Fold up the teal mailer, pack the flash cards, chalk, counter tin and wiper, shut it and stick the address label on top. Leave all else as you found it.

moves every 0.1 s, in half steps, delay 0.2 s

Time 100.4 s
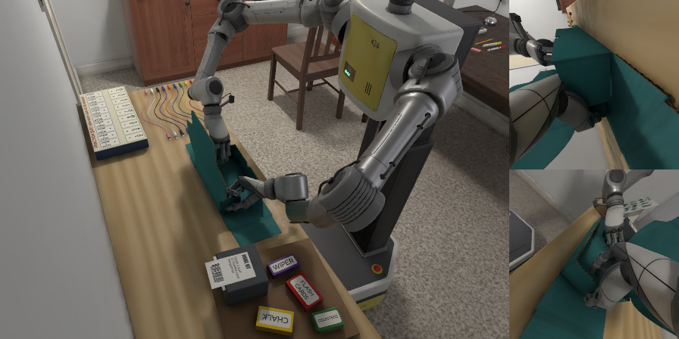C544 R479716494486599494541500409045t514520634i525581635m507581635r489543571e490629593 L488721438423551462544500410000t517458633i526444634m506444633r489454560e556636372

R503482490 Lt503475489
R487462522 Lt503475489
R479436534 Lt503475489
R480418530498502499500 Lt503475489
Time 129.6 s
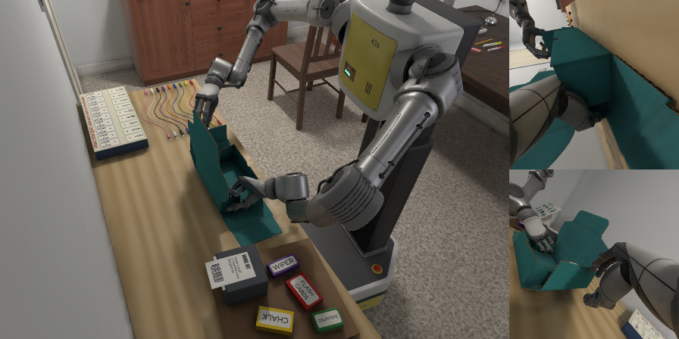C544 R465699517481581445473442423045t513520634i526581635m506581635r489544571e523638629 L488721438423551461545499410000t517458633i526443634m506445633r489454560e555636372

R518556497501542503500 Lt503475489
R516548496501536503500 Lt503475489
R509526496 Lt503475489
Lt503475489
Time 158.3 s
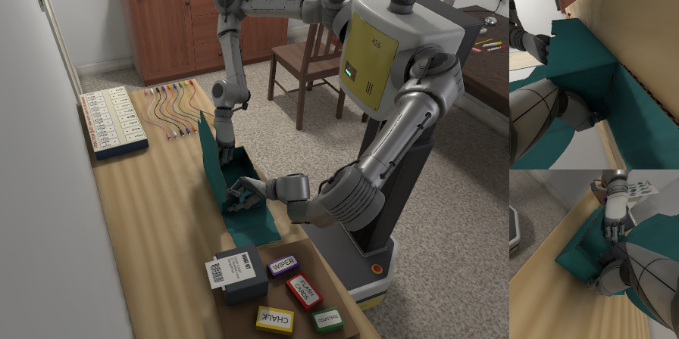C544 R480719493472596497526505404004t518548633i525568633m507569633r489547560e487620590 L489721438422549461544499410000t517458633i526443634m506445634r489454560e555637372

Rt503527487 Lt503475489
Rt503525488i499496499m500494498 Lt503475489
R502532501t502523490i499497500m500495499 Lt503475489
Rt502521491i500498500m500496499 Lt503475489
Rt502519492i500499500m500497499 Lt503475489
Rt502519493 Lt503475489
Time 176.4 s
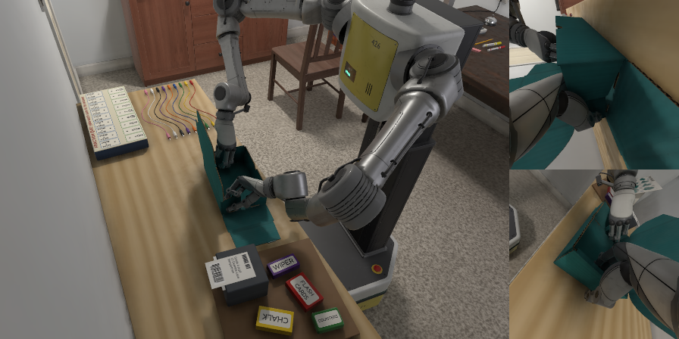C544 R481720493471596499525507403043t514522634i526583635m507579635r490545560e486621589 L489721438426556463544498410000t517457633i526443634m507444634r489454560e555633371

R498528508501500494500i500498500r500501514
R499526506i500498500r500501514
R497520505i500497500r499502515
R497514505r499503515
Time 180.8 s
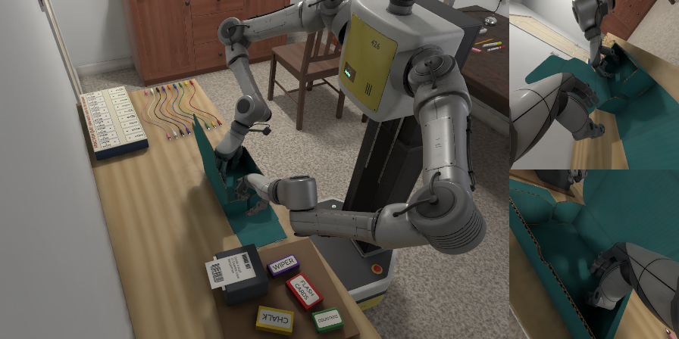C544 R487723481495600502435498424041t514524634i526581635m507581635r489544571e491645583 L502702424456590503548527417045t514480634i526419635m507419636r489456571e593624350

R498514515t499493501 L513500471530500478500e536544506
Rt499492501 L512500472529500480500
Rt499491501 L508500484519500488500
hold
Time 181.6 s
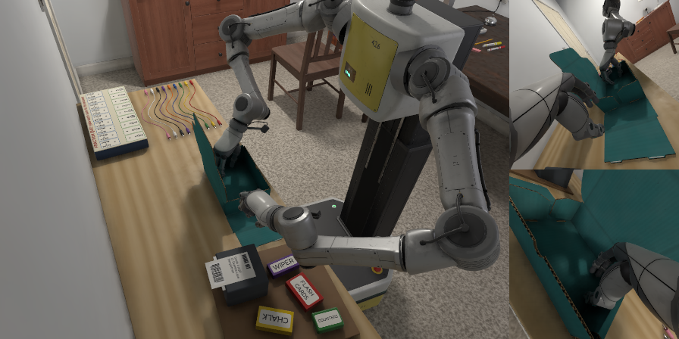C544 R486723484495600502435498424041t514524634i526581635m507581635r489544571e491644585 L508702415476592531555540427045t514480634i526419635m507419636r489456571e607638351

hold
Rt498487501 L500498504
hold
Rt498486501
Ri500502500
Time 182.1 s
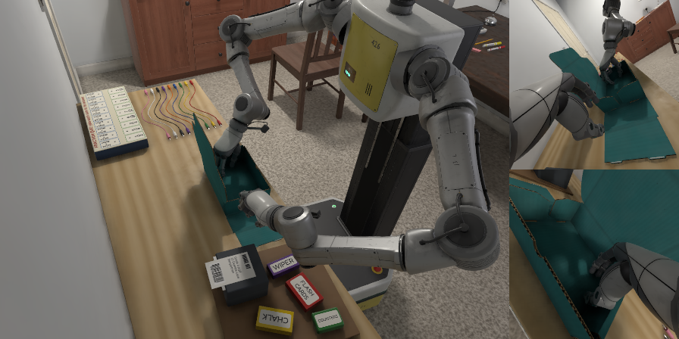C544 R485723484495600502435498424041t514523634i525580636m507581635r489544571e491644586 L508702415476592531555540427045t514480634i526419635m507419636r489456571e607638351

R501514510t497485501
R500508507502496501500i500503500r501500501 L502500504
R496496502502492501500t497484501 L505504503500498500500
R491488504500490500500 L505506503
R483484509t500498500i500499500 L506506501500498500500
R482488515t502516498i500495499m500496499r499500498 L508506502
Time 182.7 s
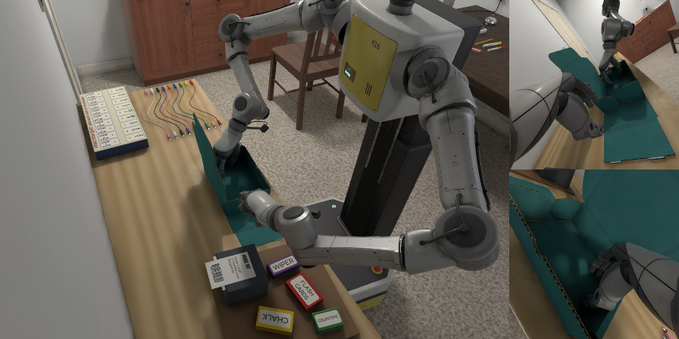C544 R485723484495600503437499423053t512513635i525582636m507581635r490543572e491643585 L508702415476592531556539427045t514480634i526419635m507419636r489456571e607638351

R486494520t503529496i499490498m500491497r499500497 L510506503500498500500
R489498522t503535492i499486497m499487496r499500497 L508506502
R490500524t499497501i500504501m500505501r500500501 L506508501497496501500
R500500512e501496505 L506508501
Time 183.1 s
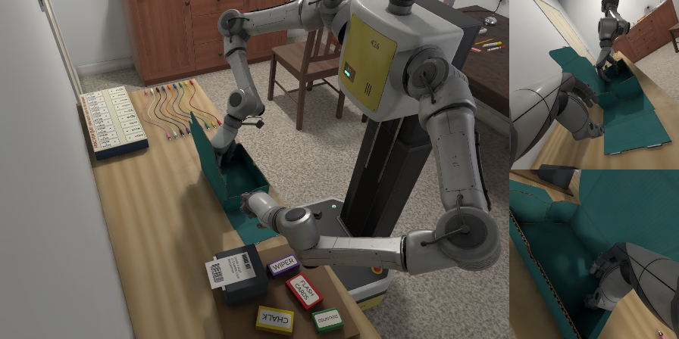C544 R481721487495600502439499421029t515529632i525575634m507574633r489544570e491639589 L509704415476592531557540428045t514480634i526419635m507419636r489456571e609639351

R516500489r500500503e495504485 L508506502500498500500
R526502476r500500501e494514475 L509506501
R526508476e497520477 L507508500500498500500
R519514484e500520481 L506508501
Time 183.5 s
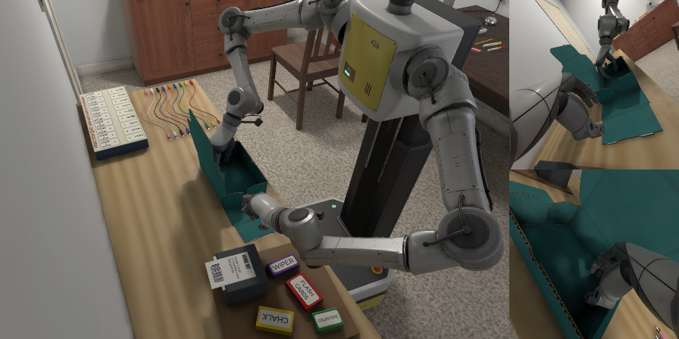C544 R482721487495600502439498421043t514521634i525581636m507581635r489544572e491640588 L511706416475592530558539429045t514480634i526419635m507419636r489456571e611640351

R512518491e501518487 L508506502500498500500
R507514497 L506506501500498500500
R507514500 L503502502
Ri501500500
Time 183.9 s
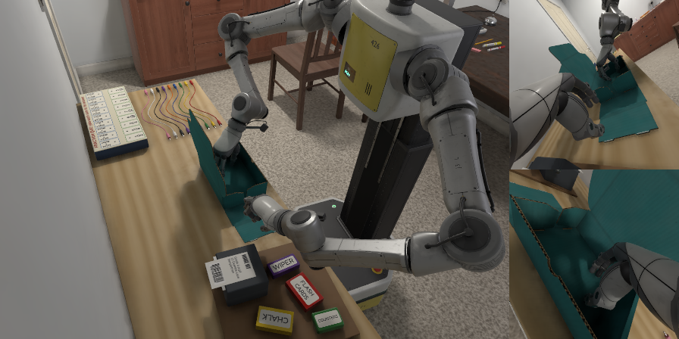C544 R485723484494600503439499421045t514520634i525581636m507581635r489544572e491642585 L512707415474592530559539429045t514480634i526419635m507419636r489456571e612641351

Rt500501500
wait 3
L503500499
Rt500502500i501500500
hold
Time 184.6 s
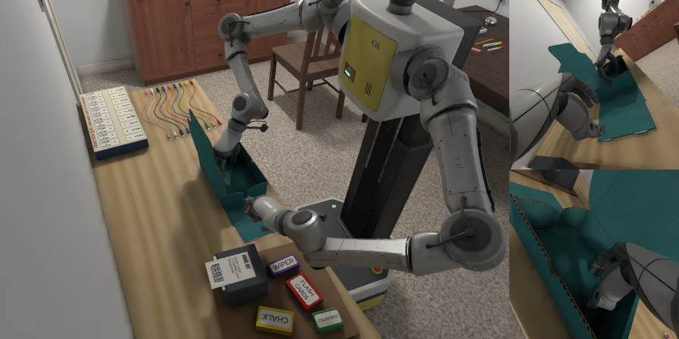C544 R485723484494600503439499421046t513519634i525581635m507581635r489544572e490642585 L512708415474592530559539430045t514480634i526419635m507419636r489456571e612641351

R506514501497500501500
hold
Rt500503500 L502502501500498500500
L507524504500494500500
L514546508500492500500
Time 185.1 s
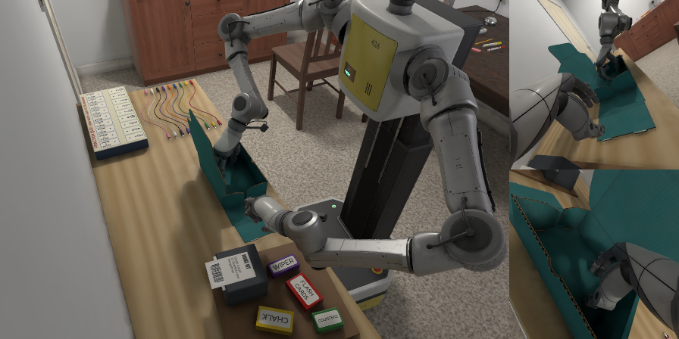C544 R485723484494600503439499420046t513520634i526581635m507581635r489544572e490642585 L512708415474592530559539430045t514480634i526419635m507419636r489456571e612642351

L514550508500494500500
L509540505500496500500
Ri500500501 L502528504
L500522504
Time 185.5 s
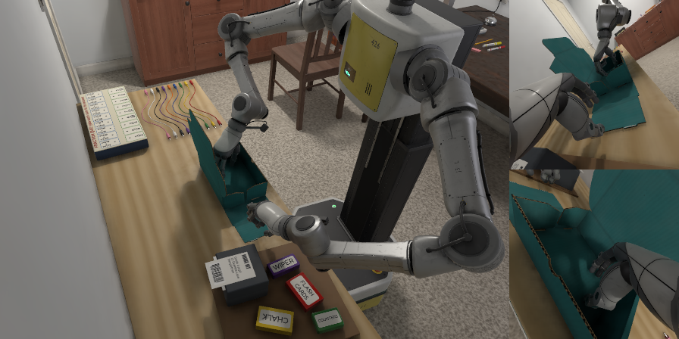C544 R485723484494600503439499420046t514520634i526581635m507581635r489544572e490642585 L514717416473592529563539433045t514480634i526419635m507419636r489456571e615649354

Rt501503500 L497512510
L495504516
L493500519
Rt501504500 L492500516
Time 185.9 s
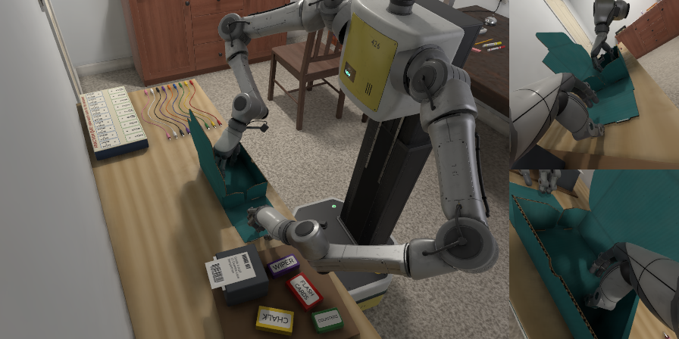C544 R485723484494600502439498420045t514520634i525581636m507581635r489544572e491642585 L514721418473592528563539433044t514479634i526419635m507419636r489456571e614651355

L496500511
R504514500
Ri501501499
Lt501496500
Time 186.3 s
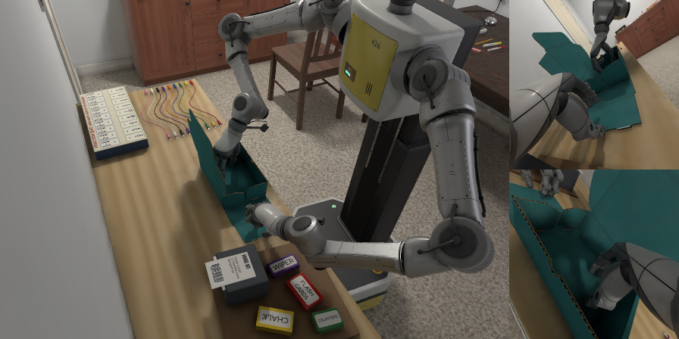C544 R485723484494600502439498420045t514520634i525581636m507581635r489544572e491642585 L513720420473592528563539433047t513482634i526419635m507419636r489456571e612651355

L501498503
L501494503
Ri499500500 L500488504t501495500
L500480504
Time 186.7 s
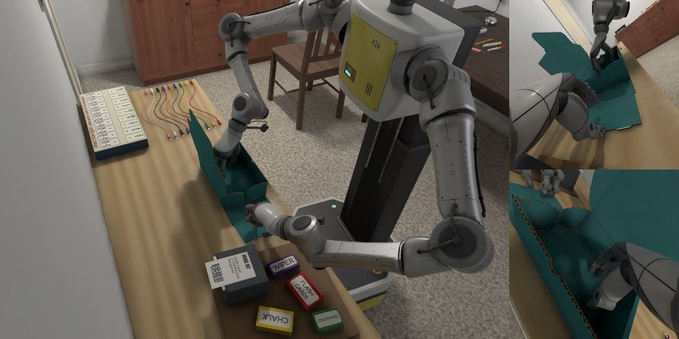C544 R485723484494600503439499420045t514520634i526581635m507581635r489544572e490642585 L513720420473592528563539433047t513482634i526419635m507419636r489456571e612651355

Ri499500501 L499474506t501493500
Rt501505500 L497470510
L494466513t501492500
L494464517t502490499
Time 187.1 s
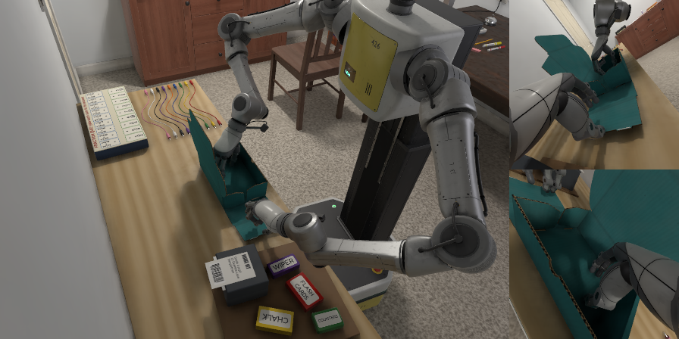C544 R485723484494600503440499420045t514520634i525581635m507581635r489544572e490642585 L513716421473592528563539433048t513483635i526419635m507419636r489456571e611647354

L490464524t502489499
L489466530t502488499
Ri501501500 L485470536t502486498
L483474539t502486498
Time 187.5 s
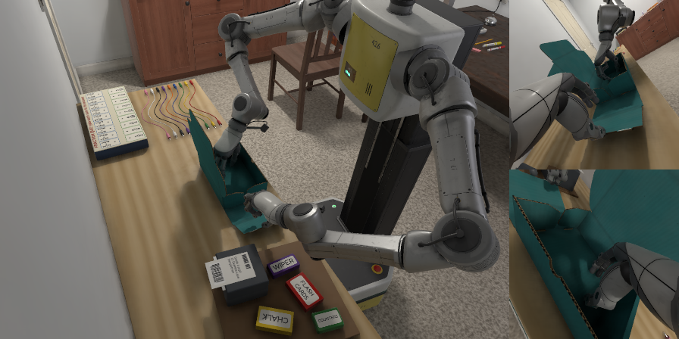C544 R486723483494600502439498420045t514520634i525581636m507581635r489544572e491642585 L511709424473592528563539433050t513485635i526419635m507419636r489456571e607641352

L481482542t503486498
L483488539t502488498
L497482505t501494499
L515472467t499505501
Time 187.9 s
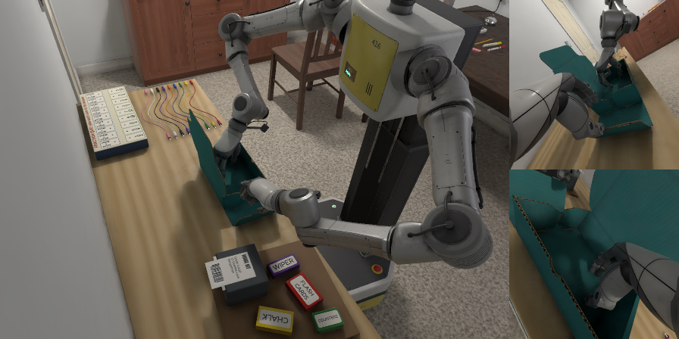C544 R486723484494600503439498420045t514521634i525581635m507581635r489544572e491642585 L508704430474592528563538433041t514476633i526419635m507419636r489456571e601637351

L530492443t498509502
L533526438t498509501
L527550444
L520562456
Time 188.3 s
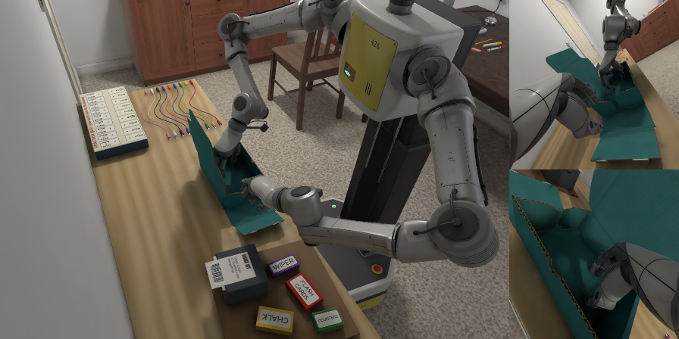C544 R486723484494600502439499421045t514521634i526582635m507581635r489544572e491642585 L511702424473592528563539433042t514476634i526419635m507419636r489456571e609637350

L510570476
L503568495
L492538521
Rt500503500 L482498541
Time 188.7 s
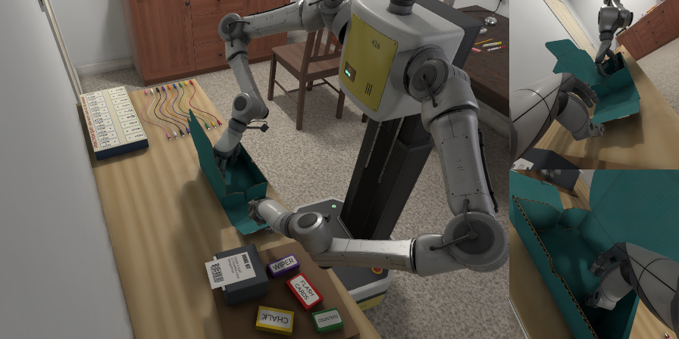C544 R486723484494600502439499421045t514521634i526581635m507581635r489544572e491642585 L515714416473592529563539433045t514480634i526419635m507419636r489456571e615645353

L481464542
L485446536
L488440532
L485440533
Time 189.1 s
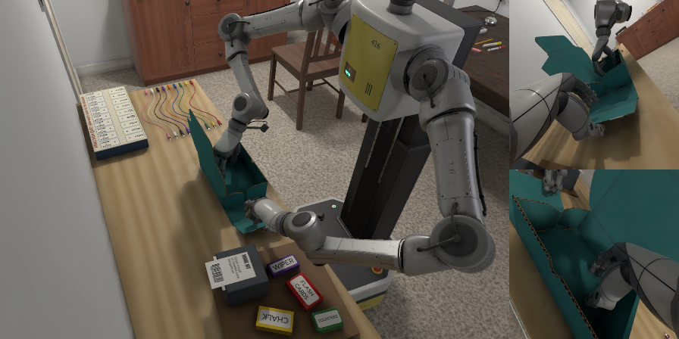C544 R486723484494600503439499421045t514521634i526581635m507581635r489544572e490642585 L512714423473592528563539433045t514480634i526419635m507419636r489456571e608645353

L482444538t500499500
L481448542
L481454547t500498500
Ri501500501 L479460550t500497500
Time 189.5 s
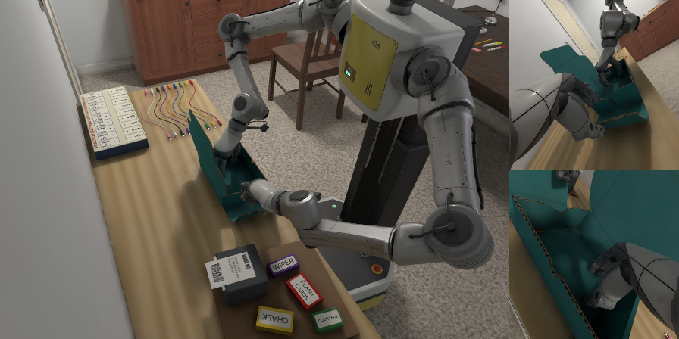C544 R486723484494600503439499421045t514520634i526581635m507581635r489544572e490642585 L508702430473592528563539433047t513481634i526419635m507419636r489456571e599635351

Rt500503501 L476468555t501496500
L474474559
L473482561
L473488561
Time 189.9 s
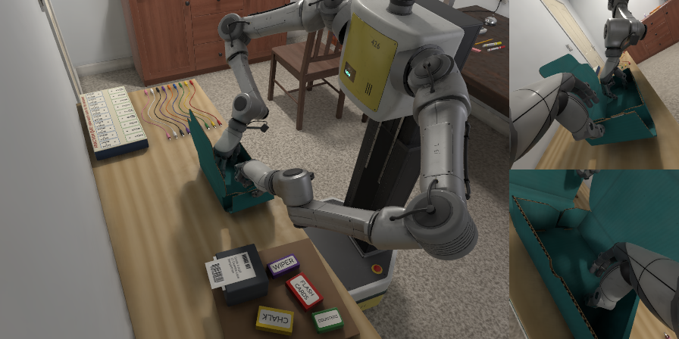C544 R486723483494600502439498421044t514520635i526581636m507581635r489544572e491642585 L503695441473592528563539433046t513481634i526419635m507419636r489456571e585627353

Ri500501499 L473500561e425488532
Rt501503499 L474510559e430498535
L478524552t500498500e448518532
L482536541
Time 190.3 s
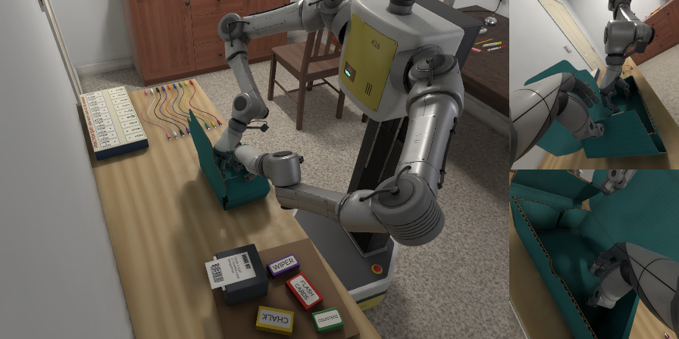C544 R486723483494600503439499421044t514521635i526581636m507581635r489544572e490642585 L498693453473592528563539433044t514479634i526419635m507419636r489456571e574624357

L492544525
Rt500502500 L496544511
Ri499500500 L500530504t500501500
hold
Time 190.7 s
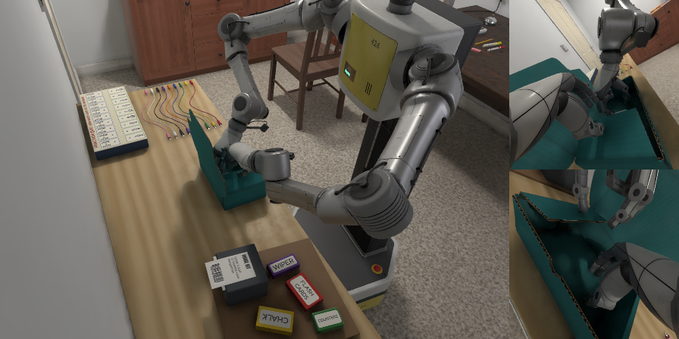C544 R486723484495600503439499420044t514521634i526581635m507581635r489544572e490642585 L494700461473592528563539433043t514478634i526419635m507419636r489456571e565630363

Lt500502500
Ri500499501 Lt500503500
L501496498
L506468490501498503500t499504501
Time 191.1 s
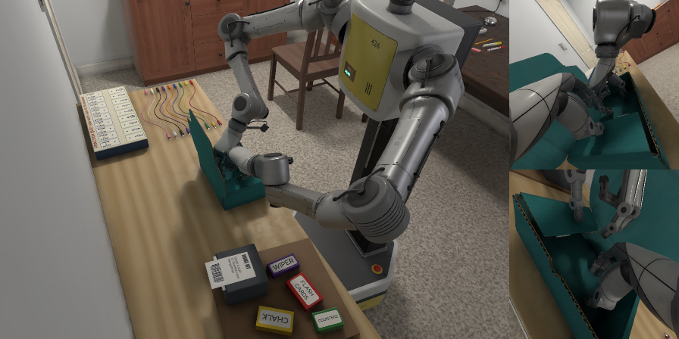C544 R486723484495600503439499420045t514521634i525581635m507581635r489544572e491642585 L493704462473592528563539433042t514477634i526419635m507419636r489456571e566634364

L514442476501494503500
L528438454504488505500
L538446434508480510500t500502500
Ri500501500 L547454423510476511500e611504452
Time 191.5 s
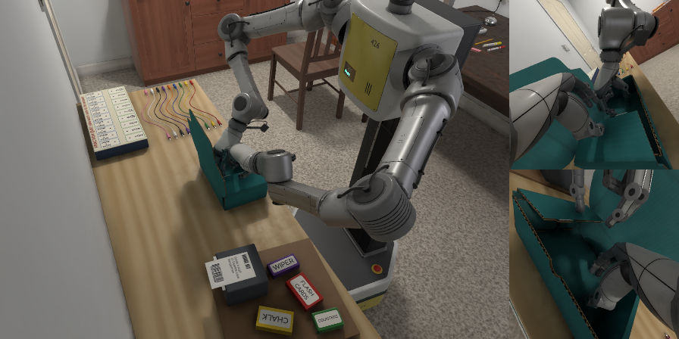C544 R486723483494600502439498420045t514520634i525580636m507581635r489544572e491642585 L495698459472592528564540434045t514480635i526419635m507419636r489456571e567628361

L549464422510474511500t500500499e613504461
L546484432506472509500t500498500e600512474
L545506441505468508500t500498500e588520483
Ri501501500 L543522449503466507500e571526491
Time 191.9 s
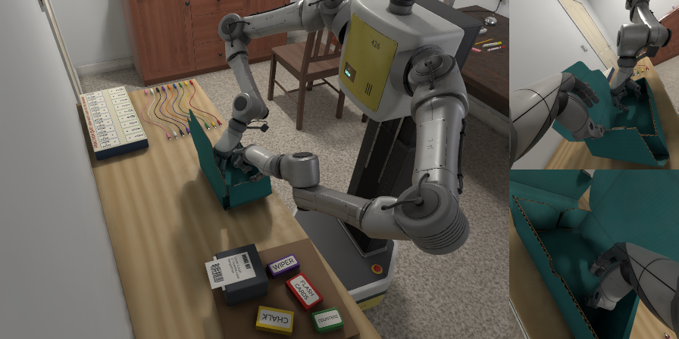C544 R486723483494600502439498420045t514520634i525581636m507581635r489544572e491642585 L505687442459587527572549450047t513482634i526419635m507419636r489456571e594626350

L542530453502466504500
L540536457502464504500
L537540462501464505500
Rt500502501 L528550473500466504500
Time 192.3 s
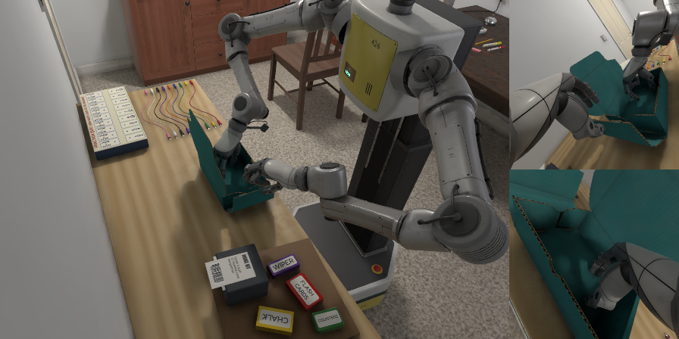C544 R486723484494600502439498421045t514521634i526581635m507581635r489544572e491642585 L512691432451585519579552468045t514480634i526419635m507419636r489456571e605630349

L518562485500466504500e508570521
L505574499500468504500e494588534
L498576511500472504500e488594539
Rt500501500 L497550512500482504500e489564530
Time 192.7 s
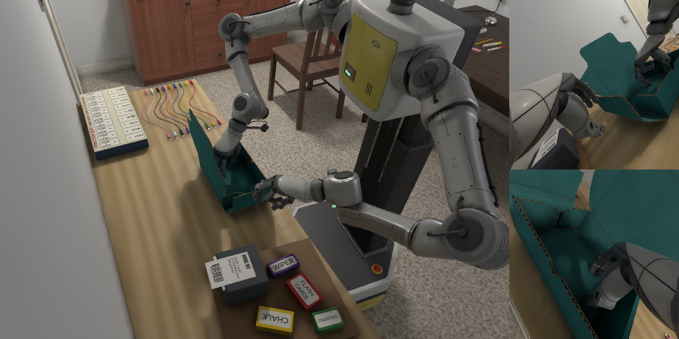C544 R486723484494600502439499421044t514521634i526581636m507581635r489544572e491642585 L518701425445583507583555489045t514480634i526419635m507419636r489456571e612641351

hold
hold
Ri499501500
Rt500501500
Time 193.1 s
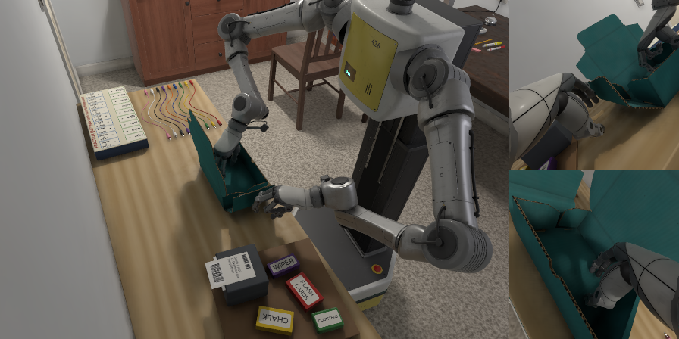C544 R486723483495600503439499420045t514521634i526581635m507581635r489544572e490642585 L518712426442582500582558500045t514480634i526419635m507419636r489456571e611654357

hold
L497500501
Rt500501500
hold
hold
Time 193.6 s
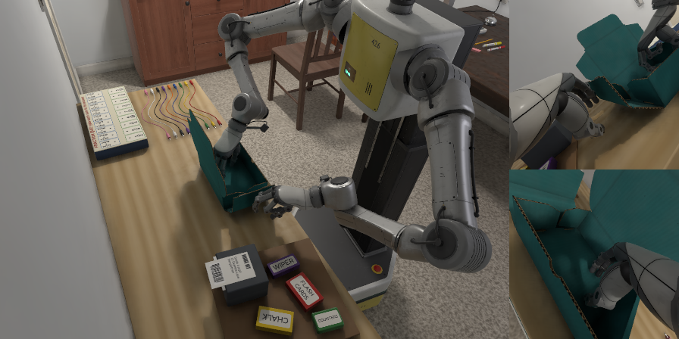C544 R486723483495600503440499420045t514520634i525581635m507581635r489544572e490642585 L518712426442582499582558500045t514480634i526419635m507419636r489456571e610654357

L490498524
L478498548
Ri501500500 L475498557499500502500e458542531
L480498553499500506500e462538528
L484494546500502512500
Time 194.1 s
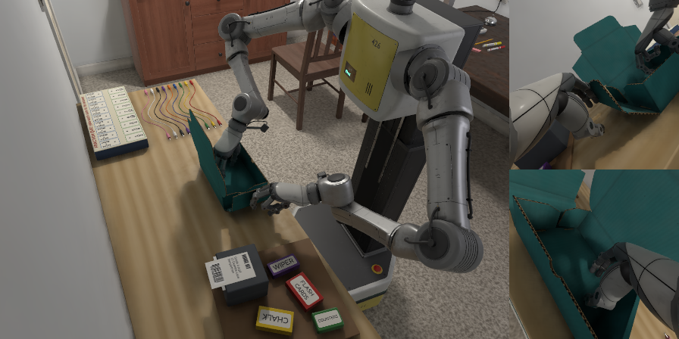C544 R486723483494600502440499420045t514520634i525581635m507581635r489544572e491642585 L514711432442582500582558500045t514480634i526419635m507419636r489456571e605660361

L486490538500506516500
L487484534501514514500i500500501
L483478532501522510500
L481482528499528502500
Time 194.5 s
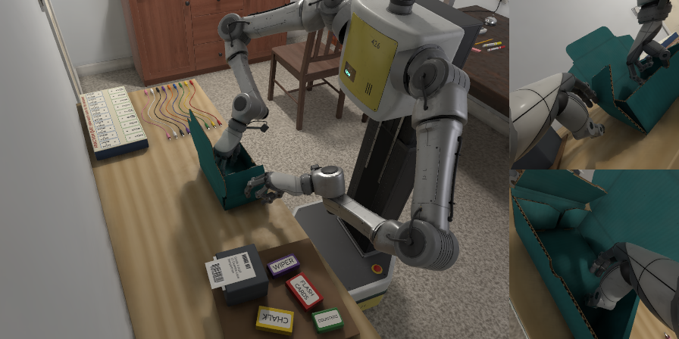C544 R486723483494600503439499421045t514520634i526581635m507581635r489544572e490642585 L510710442435576501576565498045t514480634i526419635m507419636r489456571e601666365

L479490523498534492500e462450477
L481496519498534485500e457440474
Ri499500500 L485500514495534481500
L487502511492532479500
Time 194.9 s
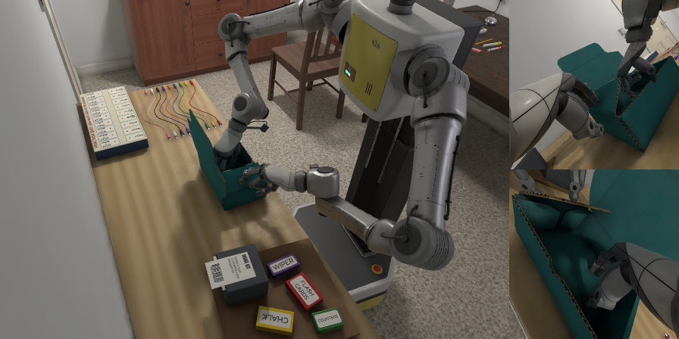C544 R486723483494600503439499421045t514520634i526581635m507581635r489544572e490642585 L506707448438577514574564481045t514480634i525419636m507419636r489456571e594657361

L488504504488530477500i500500499
L488504504487530478500
L489506503487528478500
Ri500499500 L489506503488528477500
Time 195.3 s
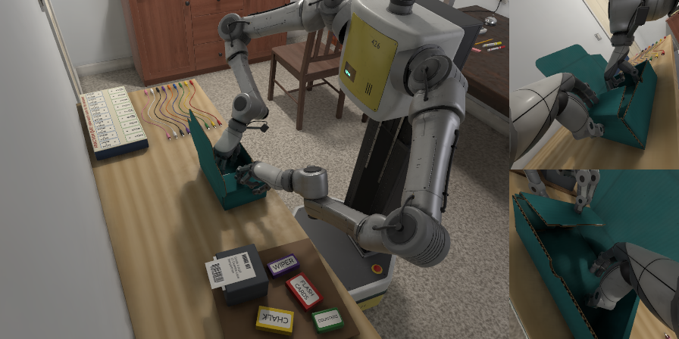C544 R486723483494600503439499420045t514520634i525581635m507581635r489544572e490642585 L504708450454586521576550460045t514480634i525419635m507419635r489456571e585645358

L488506504487528478500
L490508505485530479500
L491508506484530481500
L492508505483530482500
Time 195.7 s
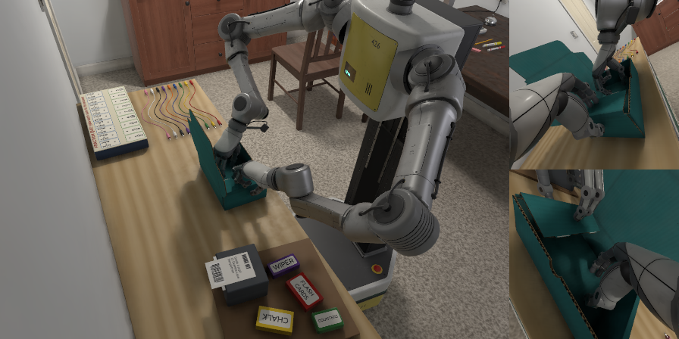C544 R486723483494600503439499420045t514520634i525581635m507581635r489544572e490642585 L502709450470593521573536442045t514480634i525419635m507419635r489456571e576635358

L492508505482530484500
Ri501499500 L492506505482530484500
L493506503483528485500m500501500
L496504502489518491500
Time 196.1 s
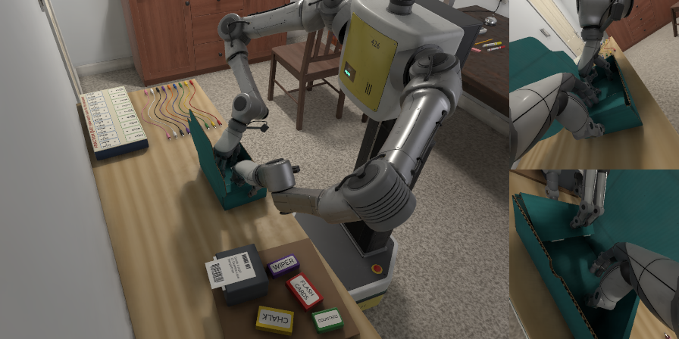C544 R486723483494600503439499420045t514520634i525581635m507581635r489544572e490642585 L501712451488598513559517421046t514480634i525419635m507418635r489456571e558617365

hold
L501500498498500499500
hold
hold
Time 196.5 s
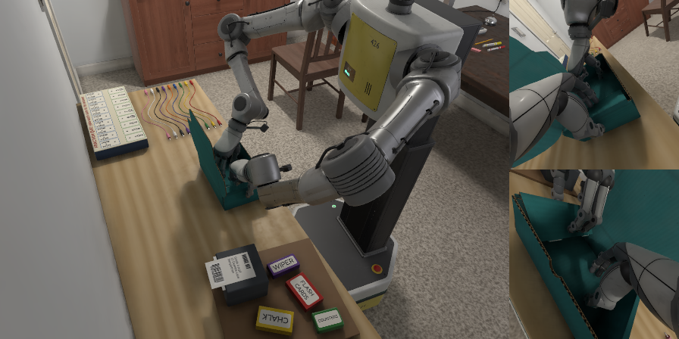C544 R486723483495600502439499421045t514520634i526581635m507581635r489544572e491642585 L501713451494600508551509415045t514480634i525419635m507419635r489456571e553612369

hold
Ri499500500 L500500500497502498500t501497500i500501500
Ri499500500 L500502500493506496500t501494500i500504500
Ri499500501 L498502499493506496500
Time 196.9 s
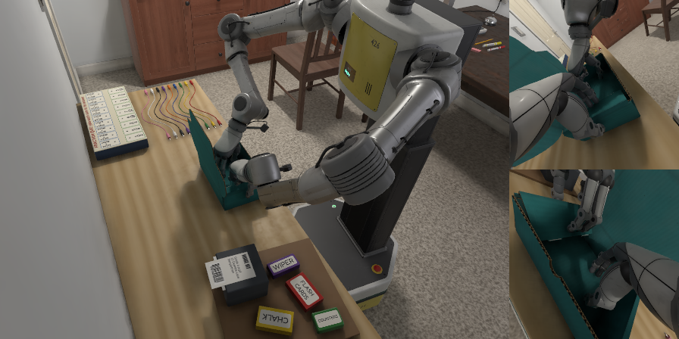C544 R486723483494600502439499421045t514520634i526581635m507581635r489544572e491642585 L501713451495600507551508414045t514479634i525419635m507419635r489456571e552611369

L499500497493506496500t500500499i500504500
L498500496493506496500t500499500i500499501
L498502496493506496500t501492499i500502500m500504499r500500499
L500504496495504497500t501491499r500500498
